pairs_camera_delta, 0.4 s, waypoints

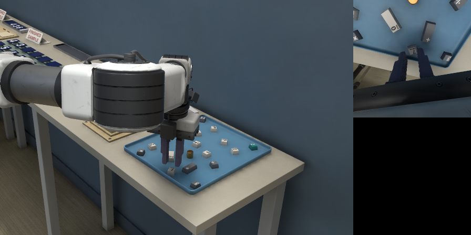R -11 99 1026, -4 89 45, 95 17 -26, 21. Base. Camera 593, 3 -89 -45

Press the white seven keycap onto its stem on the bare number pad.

position x=+1 y=+4 z=+1 rotation rx=+0.0 ry=-2.2 rz=-1.1 | base forward=+0 left=+0 turn_left=+0.0
